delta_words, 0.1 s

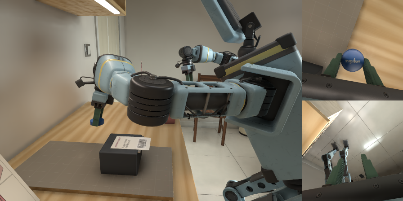R 265 237 1206, 20 97 -14, 55 1 84, 41. L -204 276 658, -24 97 0, -4 -1 100, 50. Base. Camera 1228, 0 29 96, 100 -1 0

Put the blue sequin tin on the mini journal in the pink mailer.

R right 0 L right 51 up 12 away 19 tipnear 1 close 2 B500500500
